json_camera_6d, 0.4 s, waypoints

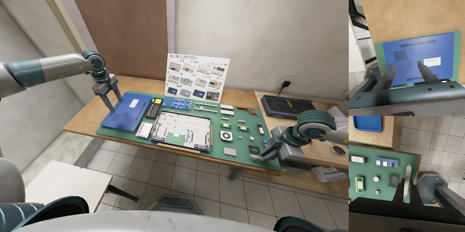R 421 194 547, 0 65 76, -21 74 -64, 15. L -341 -65 685, 0 65 76, 21 -74 64, 76. Base. Camera 597, 0 -65 -76
{"right": {"position": [0.421, 0.194, 0.547], "rotation": [0.977, 0.161, -0.137, -0.212, 0.741, -0.637], "gripper": 0.015}, "left": {"position": [-0.341, -0.065, 0.685], "rotation": [-0.977, -0.165, 0.135, 0.213, -0.742, 0.636], "gripper": 0.076}, "base": [0.000, 0.000, 0.000]}

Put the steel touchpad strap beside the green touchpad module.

{"right": {"position": [0.341, 0.146, 0.538], "rotation": [0.977, 0.160, -0.139, -0.213, 0.740, -0.638], "gripper": 0.013}, "left": {"position": [-0.341, -0.065, 0.685], "rotation": [-0.977, -0.164, 0.136, 0.213, -0.742, 0.636], "gripper": 0.076}, "base": [0.000, -0.001, 0.000]}
